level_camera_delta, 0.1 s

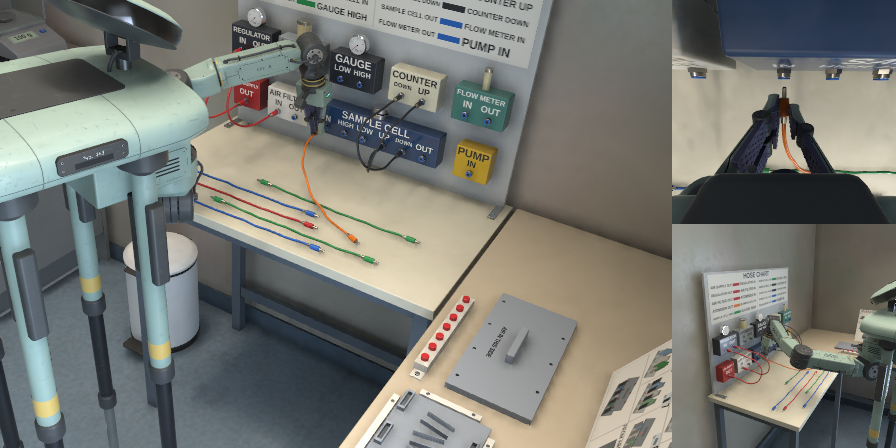R 14 866 1824, 12 97 20, 87 0 -50, 11. Base. Camera 984, 4 54 84, 100 -8 0

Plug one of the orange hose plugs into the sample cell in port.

R502500505500500500489 B500500500
